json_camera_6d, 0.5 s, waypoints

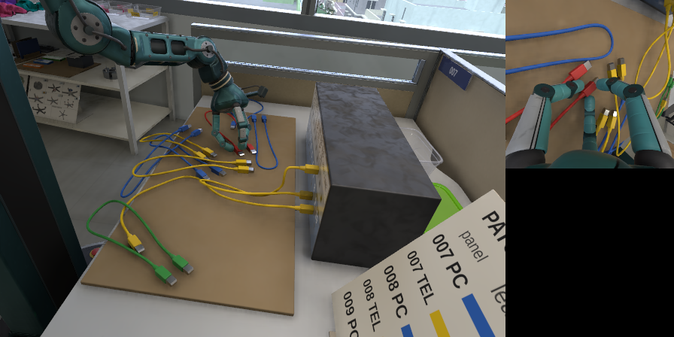R -39 -61 812, 20 98 3, -59 14 -79, 23, tips 0 -19 151, 18 10 152, -17 10 152. Base. Camera 442, 7 -82 -57
{"arm": {"position": [-0.039, -0.061, 0.812], "rotation": [0.782, -0.141, -0.607, -0.591, 0.144, -0.794], "gripper": 0.023, "thumb": [0.000, -0.019, 0.151], "index": [0.018, 0.010, 0.152], "middle": [-0.017, 0.010, 0.152]}, "base": [0.000, 0.000, 0.000]}

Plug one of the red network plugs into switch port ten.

{"arm": {"position": [-0.040, -0.057, 0.814], "rotation": [0.784, -0.135, -0.605, -0.590, 0.140, -0.795], "gripper": 0.015, "thumb": [0.000, -0.019, 0.153], "index": [0.011, 0.007, 0.152], "middle": [-0.016, 0.010, 0.152]}, "base": [0.000, 0.000, 0.000]}
